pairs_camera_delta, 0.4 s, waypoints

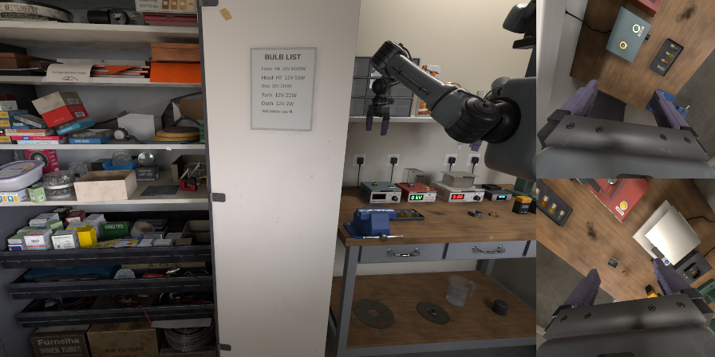R 1017 -156 1313, -14 92 37, 53 -25 81, 94. L 531 -237 1310, 4 92 40, 35 36 -86, 94. Base. Camera 434, 1 -95 -30

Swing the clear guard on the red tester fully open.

R: position x=-88 y=+54 z=+21 rotation rx=+13.2 ry=+19.1 rz=+14.6 | L: position x=+0 y=+0 z=+0
